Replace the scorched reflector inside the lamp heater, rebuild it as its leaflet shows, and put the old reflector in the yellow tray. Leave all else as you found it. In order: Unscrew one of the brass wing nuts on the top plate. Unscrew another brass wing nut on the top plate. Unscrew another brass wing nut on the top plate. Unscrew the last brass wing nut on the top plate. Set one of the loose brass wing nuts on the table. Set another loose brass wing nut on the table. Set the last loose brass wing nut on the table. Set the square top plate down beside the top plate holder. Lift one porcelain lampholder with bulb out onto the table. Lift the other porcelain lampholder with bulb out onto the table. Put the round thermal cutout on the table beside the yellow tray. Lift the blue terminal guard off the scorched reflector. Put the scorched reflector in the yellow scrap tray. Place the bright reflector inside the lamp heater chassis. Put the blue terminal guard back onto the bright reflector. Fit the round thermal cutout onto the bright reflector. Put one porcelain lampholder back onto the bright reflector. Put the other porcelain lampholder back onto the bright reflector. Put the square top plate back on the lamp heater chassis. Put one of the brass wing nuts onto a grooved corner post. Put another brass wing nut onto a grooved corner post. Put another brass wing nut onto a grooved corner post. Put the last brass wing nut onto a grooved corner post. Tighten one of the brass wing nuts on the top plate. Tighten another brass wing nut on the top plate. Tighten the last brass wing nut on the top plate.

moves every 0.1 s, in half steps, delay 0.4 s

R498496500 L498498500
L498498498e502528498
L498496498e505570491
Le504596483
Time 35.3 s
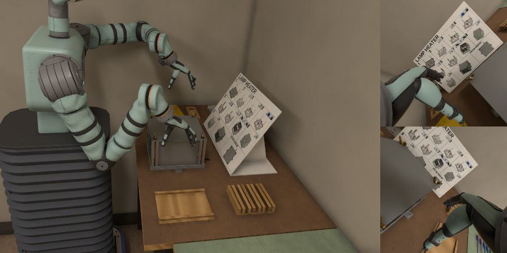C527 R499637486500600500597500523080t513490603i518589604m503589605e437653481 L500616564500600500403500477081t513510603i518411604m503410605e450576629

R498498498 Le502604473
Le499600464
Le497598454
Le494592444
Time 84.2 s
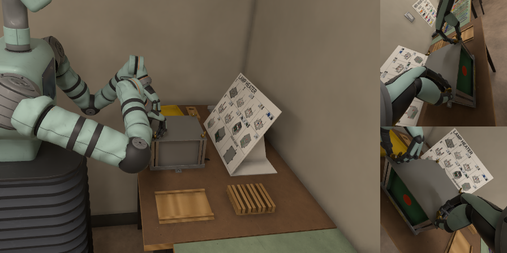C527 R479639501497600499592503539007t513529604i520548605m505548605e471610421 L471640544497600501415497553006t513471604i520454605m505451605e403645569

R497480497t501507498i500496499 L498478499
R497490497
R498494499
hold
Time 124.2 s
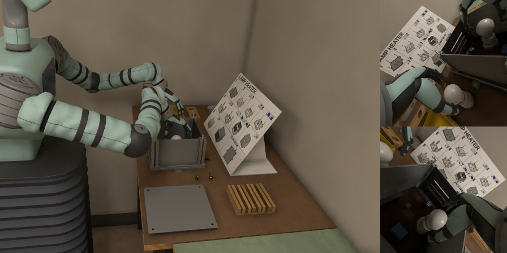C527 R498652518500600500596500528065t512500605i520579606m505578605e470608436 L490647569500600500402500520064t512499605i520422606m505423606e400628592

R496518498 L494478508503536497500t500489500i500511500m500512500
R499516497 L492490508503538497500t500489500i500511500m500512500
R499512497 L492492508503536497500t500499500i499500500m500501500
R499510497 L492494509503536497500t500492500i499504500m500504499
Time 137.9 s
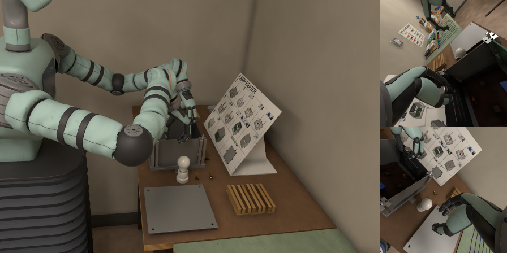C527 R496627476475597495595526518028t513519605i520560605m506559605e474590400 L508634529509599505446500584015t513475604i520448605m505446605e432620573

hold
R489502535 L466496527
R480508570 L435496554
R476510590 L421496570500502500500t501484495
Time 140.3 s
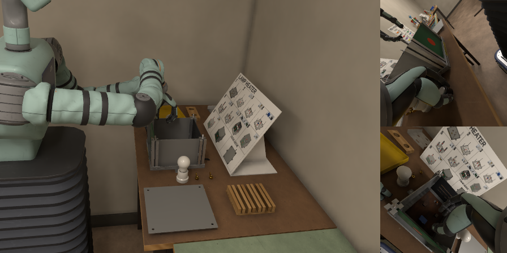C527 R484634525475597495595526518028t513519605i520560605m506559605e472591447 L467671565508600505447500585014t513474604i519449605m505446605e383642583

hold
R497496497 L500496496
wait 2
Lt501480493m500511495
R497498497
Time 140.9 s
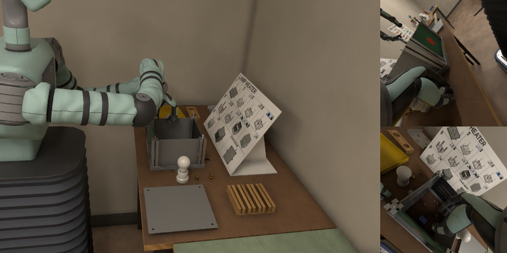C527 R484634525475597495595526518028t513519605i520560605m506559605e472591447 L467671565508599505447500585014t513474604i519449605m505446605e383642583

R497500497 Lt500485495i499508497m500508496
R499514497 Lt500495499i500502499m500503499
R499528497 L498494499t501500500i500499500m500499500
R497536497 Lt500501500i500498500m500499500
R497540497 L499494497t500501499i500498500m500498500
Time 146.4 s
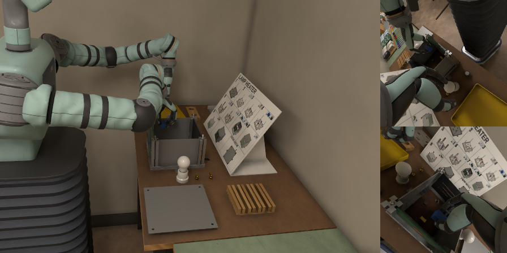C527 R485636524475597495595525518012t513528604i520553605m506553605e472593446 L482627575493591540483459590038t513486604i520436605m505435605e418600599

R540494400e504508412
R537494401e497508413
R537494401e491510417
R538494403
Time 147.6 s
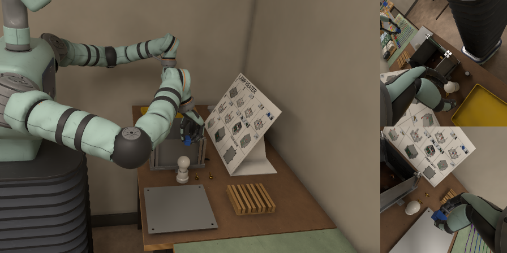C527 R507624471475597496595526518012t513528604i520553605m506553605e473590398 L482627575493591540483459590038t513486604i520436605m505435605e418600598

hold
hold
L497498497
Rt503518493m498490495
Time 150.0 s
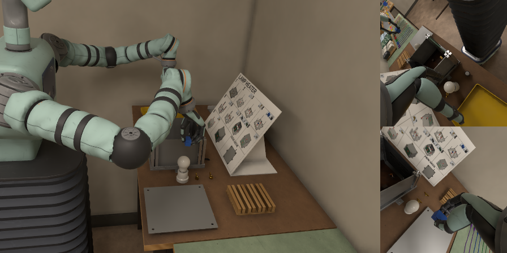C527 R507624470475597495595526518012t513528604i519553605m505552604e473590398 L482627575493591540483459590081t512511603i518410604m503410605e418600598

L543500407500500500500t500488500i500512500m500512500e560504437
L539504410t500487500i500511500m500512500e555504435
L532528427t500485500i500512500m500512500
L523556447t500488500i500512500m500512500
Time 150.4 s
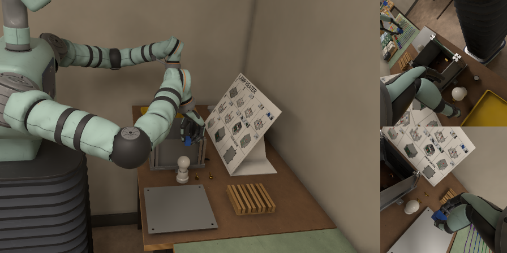C527 R507624470475597495595526518012t513528604i519553605m505552604e473591398 L488627563492591540483459590067t513499605i518421605m503418605e426600592

L511578474t500490500i500512500m500512500
L501594498t500492500i500506500m500512500
L496600509t500497500i500506500m500505500
L495596511t500497500i500504500m500505500
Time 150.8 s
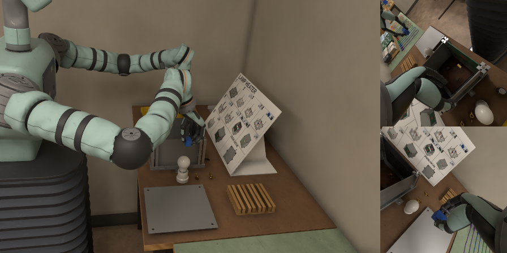C527 R507625470475597495595526518012t513528604i519553605m505552604e473590398 L497631545492591540483459590038t513485605i518435605m503432605e438602579

L494582508t501495498i500505498m500502499e481548479
L496566505t502479492i499514495m500508497e487538481
L497546503t500496499i500503499m500501499
L496528500t501486495i499510497m500505499
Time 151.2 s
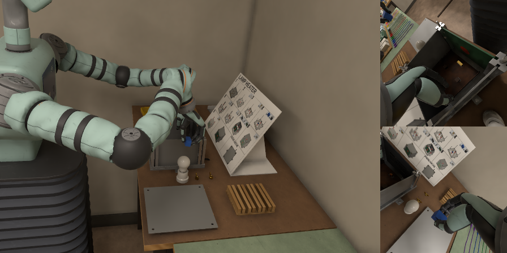C527 R507624470475597495595526518012t513528604i519553605m505552604e473590398 L499651542492591540483459590016t512474605i518445606m503446605e436614573

Rt500518493 L497512501t499509503i500494502m500498502
L497512503t500507503i500497502m500500501
Lt500509503i501499502m500503501
hold
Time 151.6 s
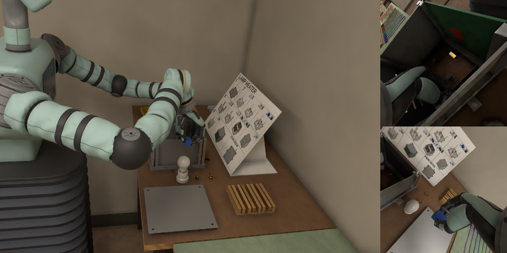C527 R507624470475597495595526518012t513528604i519553605m505552604e473590398 L499666543492591540483459590000t513464601i517454603m503450604e433622570

Li500505500m500504500
Li500505500m500505500
Lt501496500i500504499m500501500
Lt502479493i499513494m501506497
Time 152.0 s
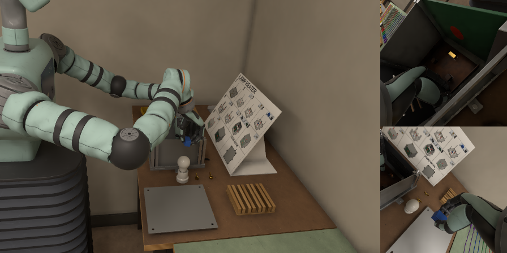C527 R507624470475597495595526518012t512528604i519552605m505552604e473591398 L499667543493591540483459590004t512468603i517451605m503451605e433622569

Lt505464480i498523486m501511493
L496492498t508458468i497529478m501516490
L498488499
L498482499t508459468i497529479m501516490
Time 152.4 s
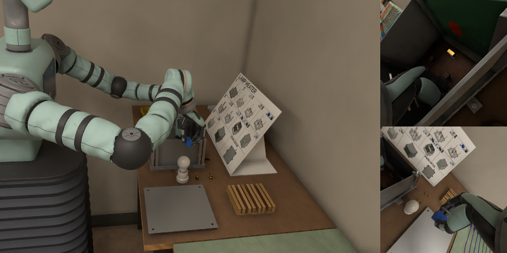C527 R508625470475597495595526518012t512528604i519552605m505552604e473591398 L499669544492591540483459590004t513472604i518456606m503456605e432623570

L498476499i497528480
L499472497
L499466493
L500460489
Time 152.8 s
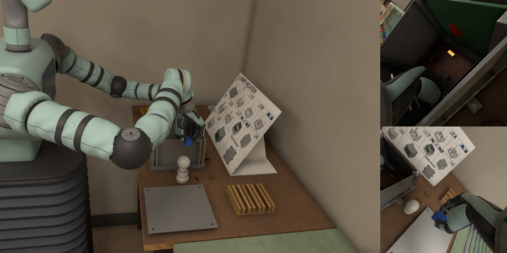C527 R507624470475597495595526518012t512528604i519552605m505552604e473591398 L499667544492591540483459590000t513467603i517459604m504457604e432623570

L499456487
L501454483
L501454478t507461470i497530478
L502452475
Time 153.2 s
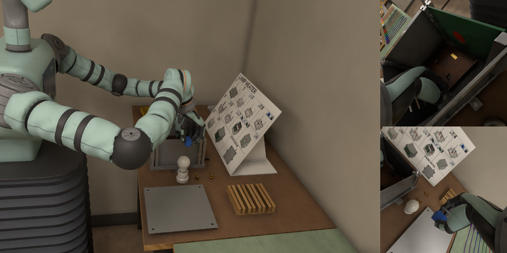C527 R507624470475597495595526518012t512528604i519552605m505552604e473591398 L499662543492591540483459590000t513467603i518459604m503458604e433620571

Rt502518493 L503454473
L503454473
L501440483
L498420495t507464472i497532476m502517488e519458502
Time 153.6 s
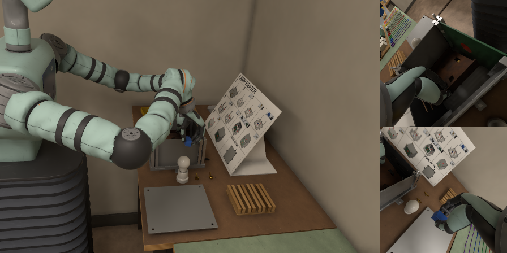C527 R507624470475597495595526518012t512528604i519552605m505552604e473591398 L500653539492591540483459590000t513465602i518458605m503457604e436616571

L497408501e518448504
L498400499e520436504
L498398499t506465473e520430504
L496400498e517430501
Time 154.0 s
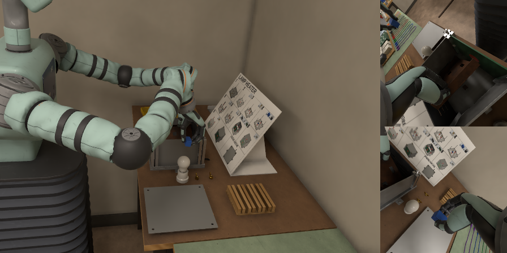C527 R507625470475597495595526518012t512528604i519552605m505552604e473591398 L501642534492591540483459590000t513463601i518457605m503457605e440609570

L498406499e514434498
L498420499
L497450501
L497476501
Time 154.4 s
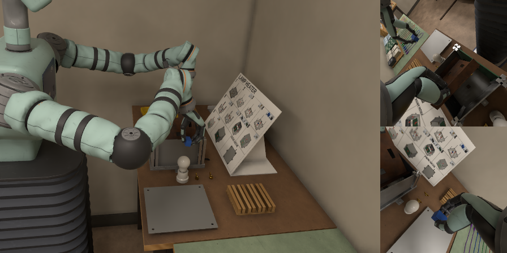C527 R507625470475597495595526518012t512528604i519552605m505552604e473591398 L501621534493591540483459590000t513463601i518457605m503457605e444596572

Lt506465474
hold
hold
hold
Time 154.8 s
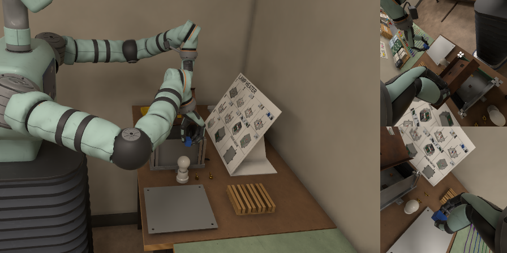C527 R507624470475597495595526518012t512528604i519552605m505552604e473591398 L501605534492591540483459590000t513463601i518457605m503457605e446584572

hold
L496496500
Rt503518494i499489496
L497496501t506465475i497533475m502518487
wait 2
L489496526500484500500
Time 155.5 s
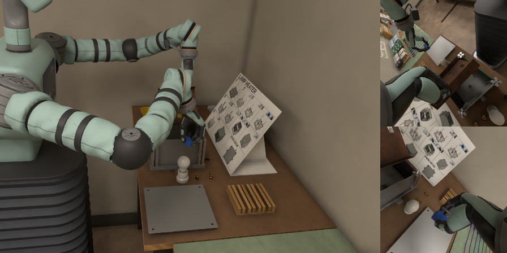C527 R507624470475597495595526518012t512528604i519552605m505552604e473591398 L501604534492591540483459590000t513464601i518457605m503457605e446583572

L479496552500468500500
L477496562500462500500
L477496562500462500500
L478496560499462502500e467506540
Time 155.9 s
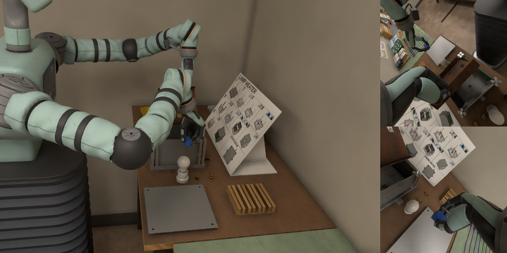C527 R507625470475597495595526518012t513527604i520552605m505552604e473591398 L501604535492591540482459589000t513464602i518457605m503457605e445583574

L479496558499462502500t505466476e469504536
L481496559500462500500
L479498558500464500500
L478496560500464500500
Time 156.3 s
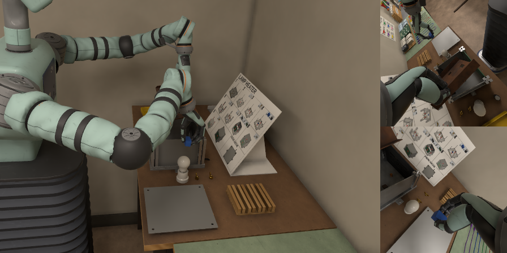C527 R507624470475597495595526518012t513527604i520552605m505552604e473591398 L496604546482591537460459582000t513464602i518457605m503457605e439582583

L478496560500462500500
L478496560500462500500
L478496560500462500500
L479494558500462500500
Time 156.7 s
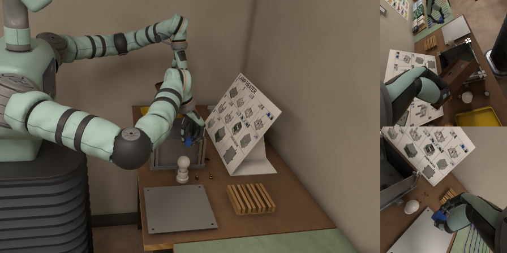C527 R507625470475597495595526518012t513527604i520552605m505552604e473591398 L492605560472591530438459567000t513464602i518457605m503457605e431582592

L478496560500464500500
L478496560500464500500
L478496560500462500500t505466477i497533474m502519486e469498517
L479494558502462501500
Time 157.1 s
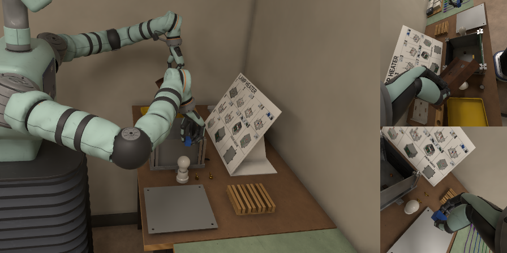C527 R507624470475597495595526518012t513527604i520552605m505552604e473591398 L487604573465591521421459547000t513464602i518457605m503457605e421580600

L478496560502464501500
L476498559500464500500
L476500559501462498500
L479506558503462499500
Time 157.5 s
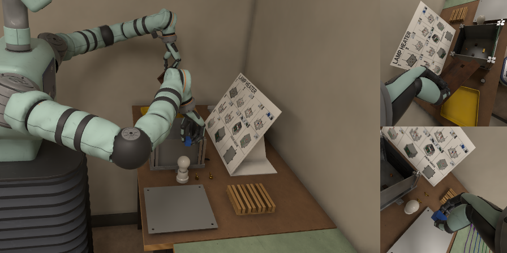C527 R507624470475597495595526518012t513527604i520552605m505552604e473590398 L482604587460591509411459522000t513464602i518457605m503457605e412579605

L477518558500464500500
L478542554500466500500
L481566548502470501500
L487586529503480499500
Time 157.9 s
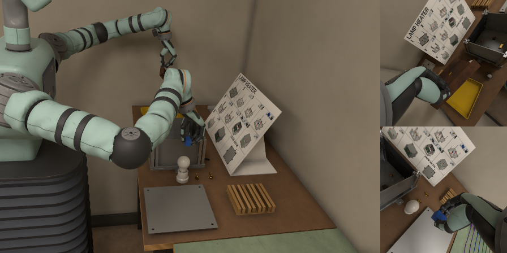C527 R507624470475597495595526518012t513527604i520552605m505552604e473591398 L478605600459591498409459496000t513464602i518457605m503457605e404576608

L493598510501492498500
L496602500
L497598497
Rt503519493i498489496m500492497 L497576497
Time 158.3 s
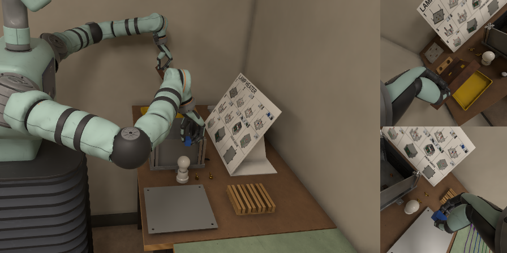C527 R507624470475597495595526518012t513527604i520552605m505552604e473591398 L473615612460591487413458473000t513464602i518457605m503457605e398578610

L495550496
L486534492
L477528488
L473532488e479518502
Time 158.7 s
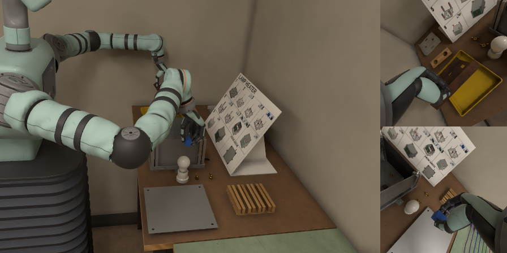C527 R507624470475597495595526518012t513527604i520552605m505552604e473591398 L473638614461591486414458470000t513464602i518457605m503457605e396588610

L471540487
L474546489
L480548491
L485546494t506463474i497531476
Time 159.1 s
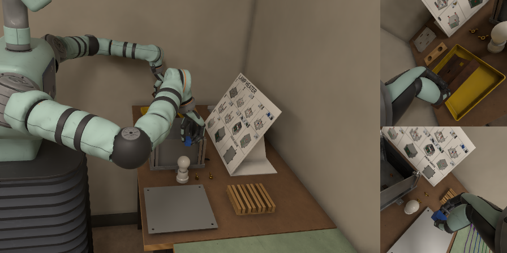C527 R507624470475597495595526518012t513528604i519552605m506552605e473590398 L470648613461591486414459470000t513465602i517458605m503457605e393591611

L491542496
L495534498t506461473i497529477m501516488
L497526497t506460472i497528478
L497518497
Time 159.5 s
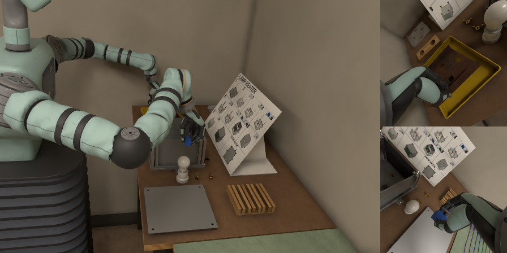C527 R507624470475597495595526518012t513528604i519552605m506552605e473591398 L465658611462591486414459470000t512467603i517459604m503459604e389596611

L496512498
Lt506459471
hold
hold
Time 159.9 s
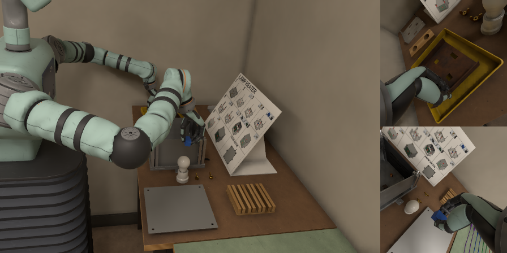C527 R507624470475597495595526518012t513528604i519552605m506552605e473591398 L464667611462591486414459470000t513469604i517461603m504459603e388600610

Lt502476489i498515491m500508495
Lt500501500i500501500m500501500
L496496498i500499500m500499500
L497490497t500501500i500498500m499498500
L499472497t500501499i500498499m500497500
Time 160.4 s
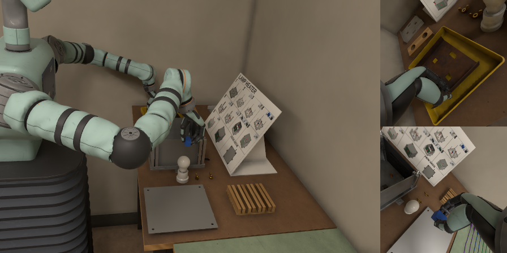C527 R507624470475597495595526518012t513528604i519552605m506552605e473591398 L464669611462592487414460470000t513469604i517461603m504459603e388601610

L501456498500502500500t500501499i500498499m500497500
L505454502500512500500t500505500i500490501m500491501
L513458506500524500500t500503501m499491502
L518462508500530500500i500491502m499492502
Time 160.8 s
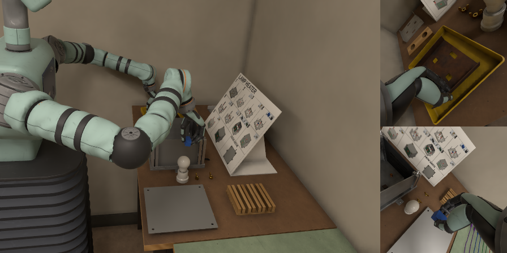C527 R507624470475597495595526518012t513528604i519552605m506552605e473591398 L464668611462591486414459470001t513472604i518459604m504458603e388600610

L520466509500534500500
L520466509500536500500t500499500
L519466511500534500500i500499500m500499500
L519466511500534500500i500499500
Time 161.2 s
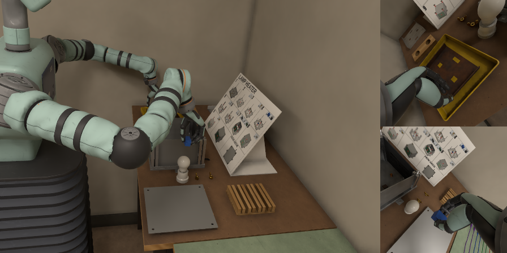C527 R507624470475597495595526518012t513528604i519552605m506552605e473591398 L465660612461591490411459478012t513475604i518452604m504451604e389597610

L518466508502534501500
L518466508503534499500
L519464511501536498500
L520464509500536500500
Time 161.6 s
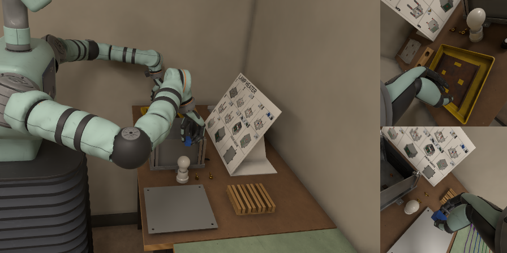C527 R507624470475597495595526518012t513528604i519552605m506552605e473591398 L470653615459591500409459502015t513475604i518447605m503447605e394596610

L518466508500534500500
L518468510500534500500
L519466511502534501500
L518466508502534501500
